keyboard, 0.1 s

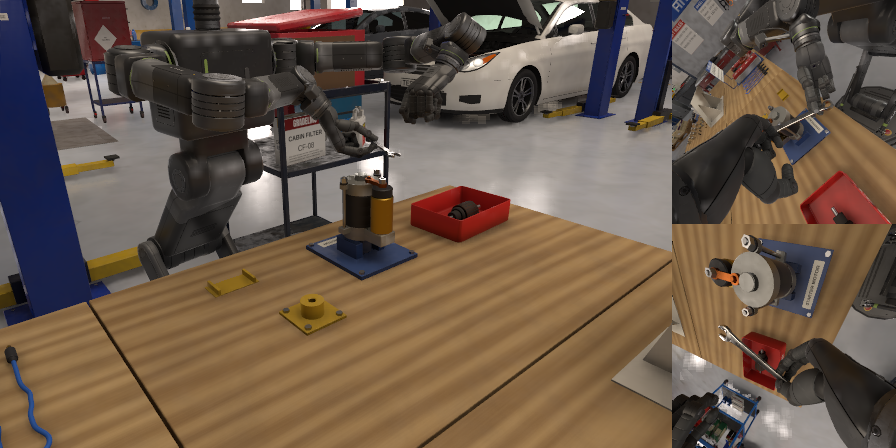R 85 283 1198, 98 16 14, -13 96 -23, 0, tips 16 44 123, 24 60 125, 6 57 125, -11 43 56, -22 42 51. L 194 241 1164, 0 100 0, 86 0 50, 15, tips 17 -26 107, 17 -68 108, 6 -43 74, -10 -40 66, -21 -39 60. Base. Camera 1312, -1 39 92, 100 2 0

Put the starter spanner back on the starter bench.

R> d6 r1 s1 k1 q1 l1 L> a17 f1 s7 e2
